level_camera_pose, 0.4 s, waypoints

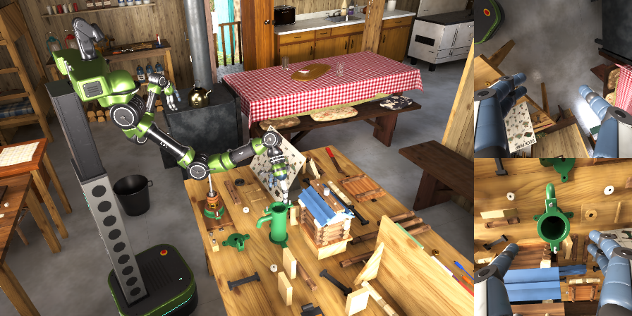R 124 911 1140, 0 100 0, -31 0 95, 110, tips 0 -64 146, 12 63 146, -12 63 147. L -439 816 1971, 24 96 16, 20 -20 96, 82, tips 0 50 145, 12 -49 146, -12 -49 147. Base. Camera 1190, -4 54 84, 100 7 0
R531728535500600500469500595110t500500500i500500500m500500500 L390704743524596516520480596082t500500500i500500500m500500500 B500500500

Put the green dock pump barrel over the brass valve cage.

R531753535500600500469500595110
